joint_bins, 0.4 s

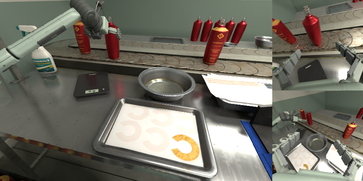R joints 79 60 -29 116 -88 73 31, 548 -169 406, 68 62 -39, 56 -78 -27, 116. L joints 77 49 -56 91 -139 71 44, 784 320 224, 84 12 -53, 14 -99 0, 116. Torso joints 248. Camera 154 20 385, 79 19 -58, 23 -97 0

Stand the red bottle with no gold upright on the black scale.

128 128 128 128 128 128 128 255 128 119 126 107 126 118 122 255 128
